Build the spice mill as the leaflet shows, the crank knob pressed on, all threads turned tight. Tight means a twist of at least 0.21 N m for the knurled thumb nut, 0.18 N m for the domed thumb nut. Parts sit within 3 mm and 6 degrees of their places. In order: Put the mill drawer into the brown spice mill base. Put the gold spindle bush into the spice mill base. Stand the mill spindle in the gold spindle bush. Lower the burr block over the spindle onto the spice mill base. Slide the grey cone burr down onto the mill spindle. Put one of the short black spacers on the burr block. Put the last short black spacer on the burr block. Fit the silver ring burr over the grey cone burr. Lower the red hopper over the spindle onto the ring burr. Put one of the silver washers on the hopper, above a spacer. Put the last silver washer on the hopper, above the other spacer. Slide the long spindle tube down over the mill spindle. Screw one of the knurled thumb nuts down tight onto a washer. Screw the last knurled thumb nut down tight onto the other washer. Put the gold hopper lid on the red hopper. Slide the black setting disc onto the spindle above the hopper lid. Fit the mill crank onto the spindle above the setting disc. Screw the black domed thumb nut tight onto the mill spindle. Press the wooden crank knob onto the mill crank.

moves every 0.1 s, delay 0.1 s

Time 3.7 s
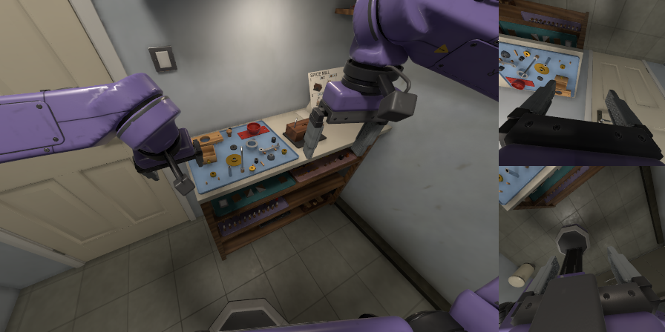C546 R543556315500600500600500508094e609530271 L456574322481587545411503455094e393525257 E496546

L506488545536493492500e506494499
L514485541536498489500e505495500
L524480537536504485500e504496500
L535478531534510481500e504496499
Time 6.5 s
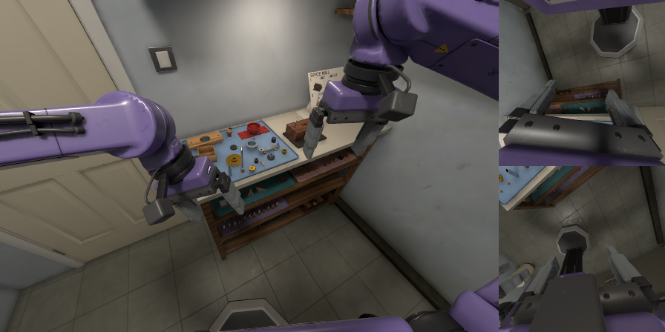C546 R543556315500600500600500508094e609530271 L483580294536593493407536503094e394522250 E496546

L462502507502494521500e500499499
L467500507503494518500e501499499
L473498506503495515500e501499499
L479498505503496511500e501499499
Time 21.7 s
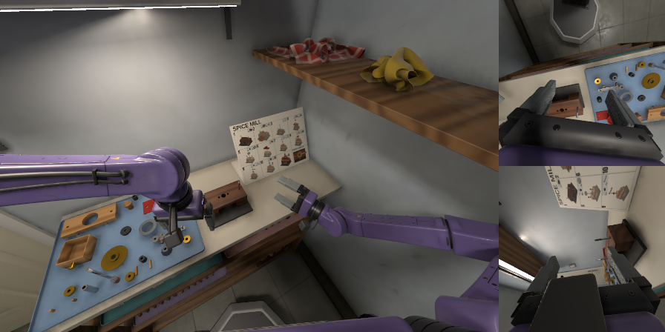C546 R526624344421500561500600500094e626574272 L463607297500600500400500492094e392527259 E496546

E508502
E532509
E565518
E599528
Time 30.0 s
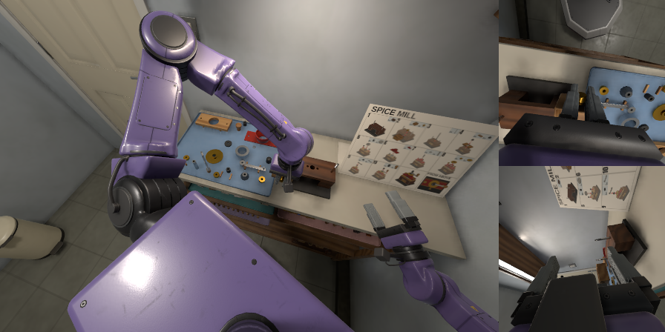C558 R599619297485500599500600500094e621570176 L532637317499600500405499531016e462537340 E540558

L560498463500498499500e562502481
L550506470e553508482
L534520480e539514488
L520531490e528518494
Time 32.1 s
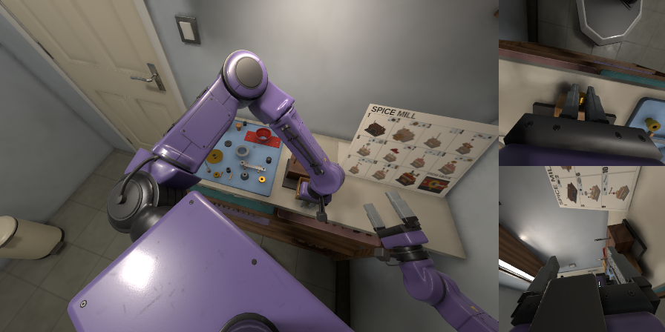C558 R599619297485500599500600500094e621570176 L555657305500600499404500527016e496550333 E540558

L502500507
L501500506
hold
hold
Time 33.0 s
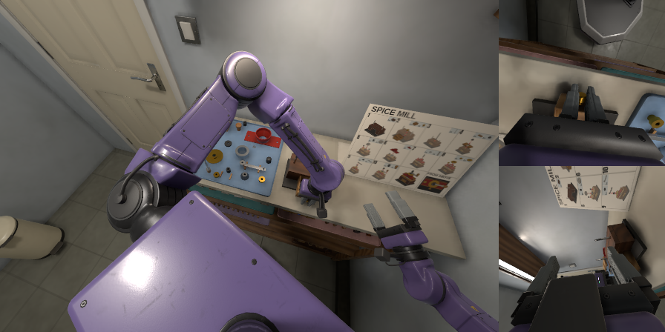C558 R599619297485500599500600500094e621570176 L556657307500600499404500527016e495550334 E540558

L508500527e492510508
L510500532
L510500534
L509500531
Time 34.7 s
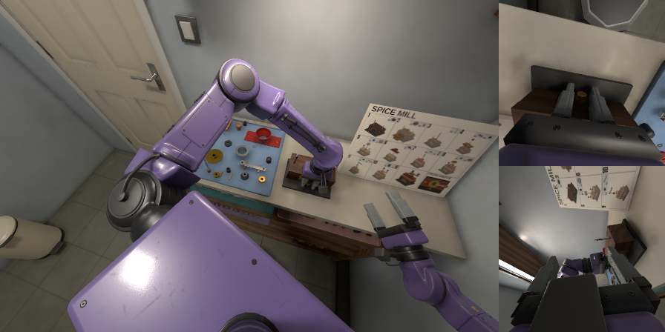C558 R599619297485500599500600500094e621570176 L561657325500600499404501527030e492555337 E540558

L500485500e496493501
L500472500e492486501
L499461500e489480500
L498453500500501500500e486475499
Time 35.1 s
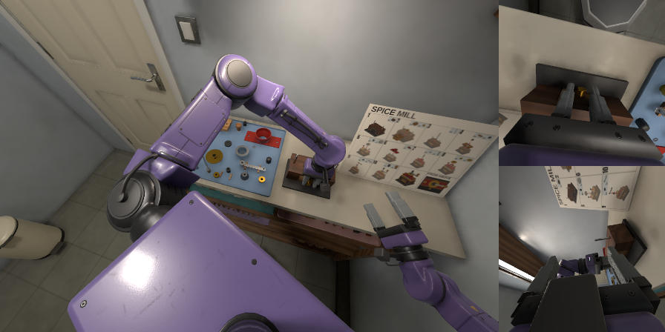C558 R599620297485500599500600500094e621570176 L561651325501600499404501527030e490553337 E540558

L495452500500503501500e483475499
L483463502500511501500e476482504
L469479505500520501503e466490510
L452499508500531500500e454501517
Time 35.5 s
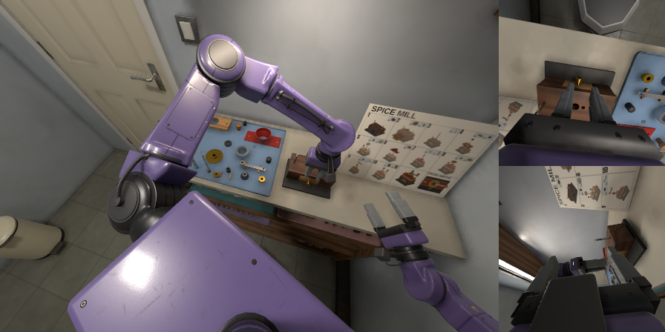C558 R599619297485500599500600500094e621570176 L558636326500600499406501534031e484545338 E540558

L439513511500538500505e444510520
L432522512501543500500e436518520
L430525512501545500503
L431525511501545500500
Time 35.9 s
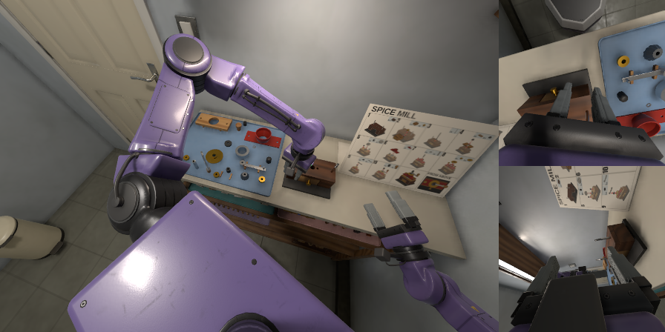C558 R599619297485500599500600500094e621570176 L538640329501600499429501571042e467547343 E540558

L435523510500542501500
L448518507500533501500e448520499
L463513505500524501500e461517498
L480508503500513501500
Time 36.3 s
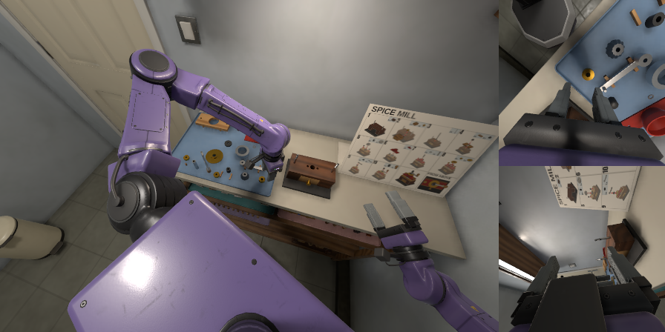C558 R599619297485500599500600500094e621570176 L518647332501600500469501595041e445554345 E540558

L491504502
hold
L499501501500501500500
hold
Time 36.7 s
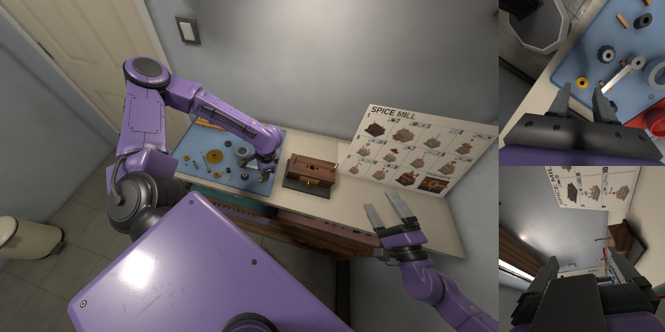C558 R599620297485500599500600500094e621570176 L514649333500600500476500597041e439557345 E540558

L499500500500500500500
hold
hold
L501506500
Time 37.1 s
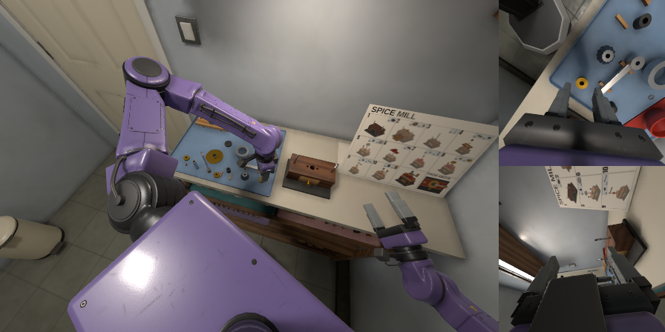C558 R599620297485500599500600500094e621570176 L514649333500600500477500597041e439558345 E540558

L500514500
L500524500
L499529500501500500500
L500525499
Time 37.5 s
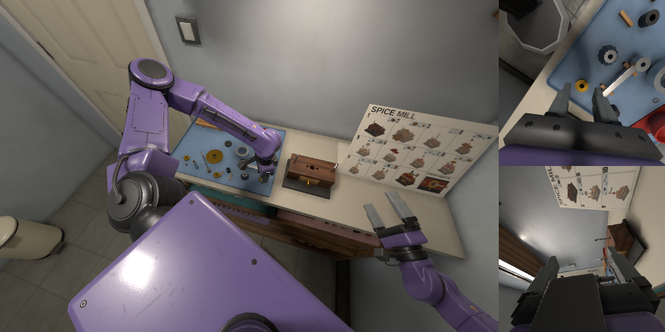C558 R599620297485500599500600500094e621570176 L514656333500600500477500597041e442560346 E540558

L500518500
hold
L500504500500499500460
L500500500500499500460
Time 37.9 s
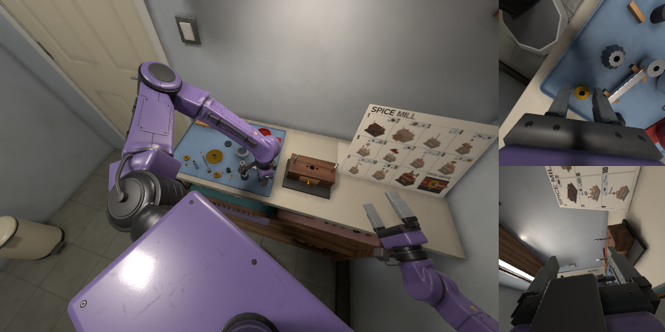C558 R599620297485500599500600500094e621570176 L514660333500600500477500597041e444561346 E540558

L500500500500500500460
hold
L500499500
L500493500
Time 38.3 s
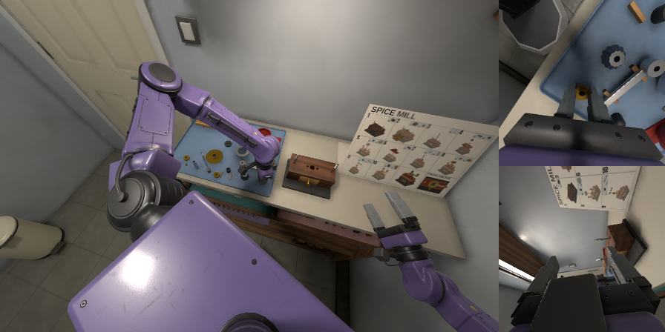C558 R599620297485500599500600500094e621570176 L514660333500600500476500597025e444561346 E540558

L500485500e492497498
L500472500
L500461499
L501451500
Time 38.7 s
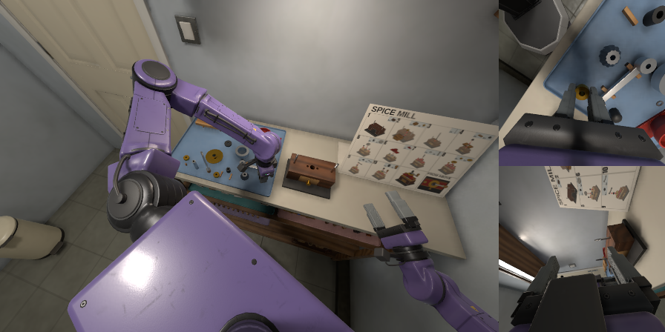C558 R599620297485500599500600500094e621570176 L514654333500600500476500597025e442560346 E540558

L504449500
L516453502e504480496
L530459504e520482500
L548467507
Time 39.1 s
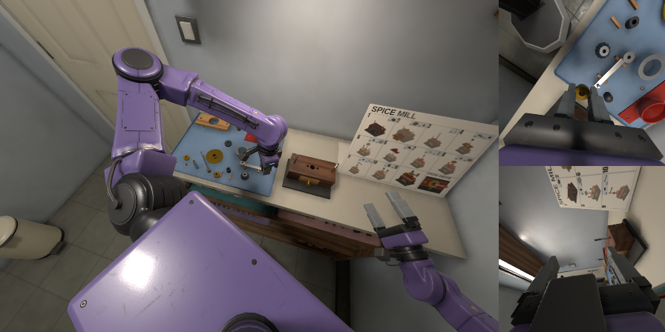C558 R599619297485500599500600500094e621570176 L517637333500600500476500597025e439552344 E540558

L561473508
L569478509
L572479508e564490495
L572479508e563497492
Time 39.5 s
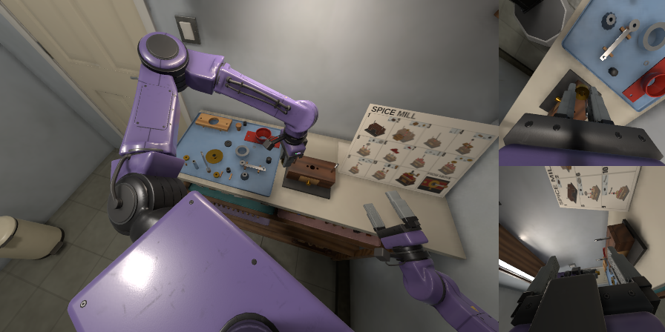C558 R599620297485500599500600500094e621570176 L536628336499600500476500597025e455546344 E540558

L570481509
L561489508
L550500507500500499500
L532515505
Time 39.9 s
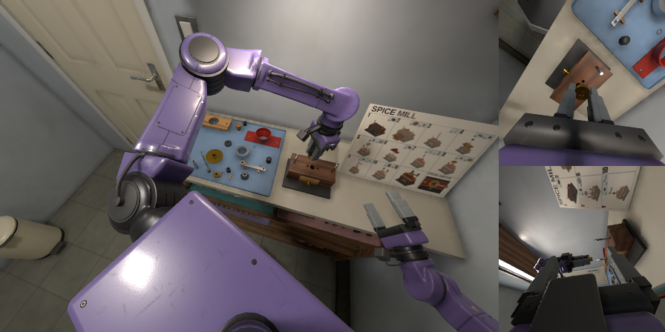C558 R599619297485500599500600500094e621570176 L559622339499600500476500597025e477545341 E540558

L517529503e518520499
L505538502
L500540501
L499532501
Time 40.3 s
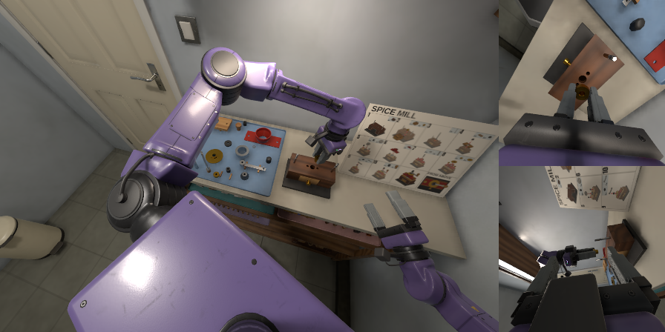C558 R599619297485500599500600500094e621570176 L566632340499600500476500597025e485551339 E540558

L500523500
L500512500
hold
hold
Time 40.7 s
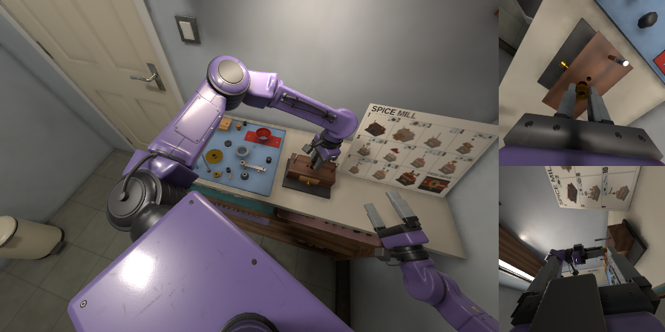C558 R599619297485500599500600500094e621570176 L566639340500600500476500597025e487555340 E540558

hold
hold
L500500500
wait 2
L500501500
L500502500
L500504500
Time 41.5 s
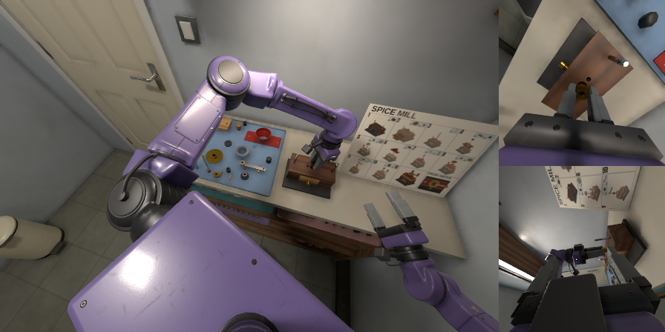C558 R599619297485500599500600500094e621570176 L566640340500600500476500597025e487555340 E540558

L499506500500500501500
L499507500
L500507500
L500507500
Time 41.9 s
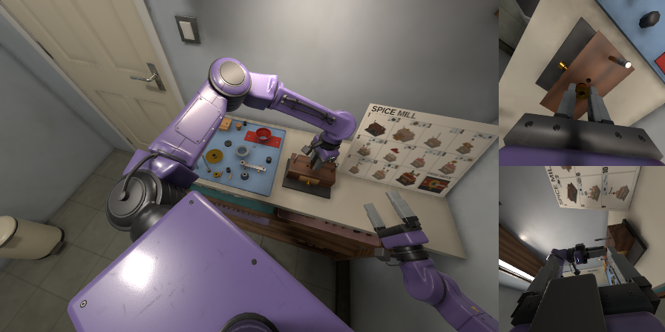C558 R599619297485500599500600500094e621570176 L565641340499600500476500597025e488556339 E540558

L500507500
L500507500
L500505500
L500503500
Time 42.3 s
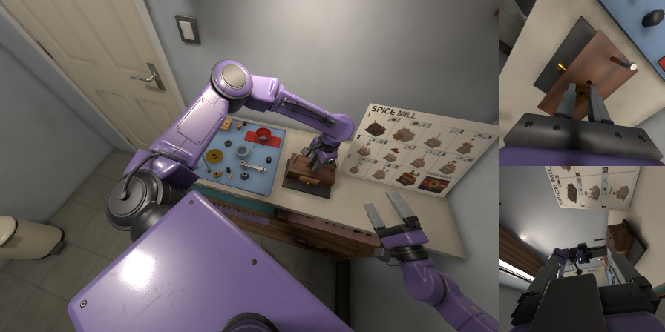C558 R599619297485500599500600500094e621570176 L565644340499600500476500597025e488557339 E540558

hold
hold
L500500500499500500510
L500500500499500500508
hold
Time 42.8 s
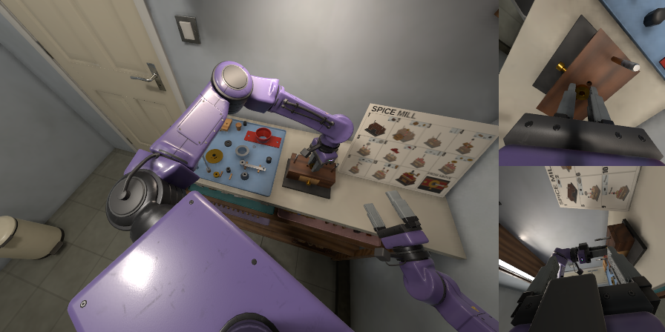C558 R599619297485500599500600500094e621570176 L565645340499600500476500597025e489558339 E540558

hold
hold
hold
L499499500
L499493500e498498501
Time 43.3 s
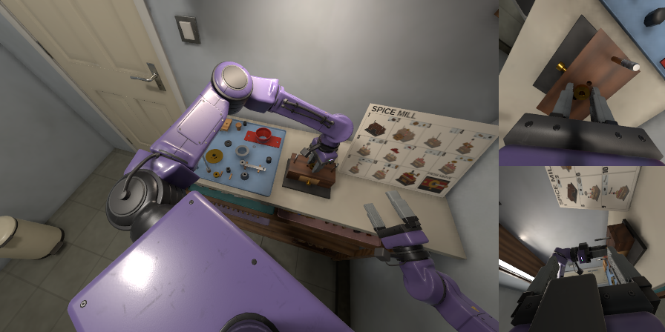C558 R599619297485500599500600500094e621570176 L566645340499600499476501597033e488558339 E540558

L500485500e496495501
L500470500e494486500
L500458500e492480499
L497449500e489476499
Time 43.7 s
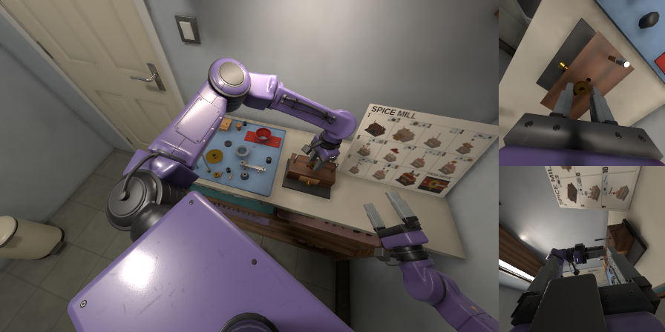C558 R599619297485500599500600500094e621570176 L565639340499600499476501597033e487556340 E540558

L491449500
L475459501
L458472502
L440486503e442486511
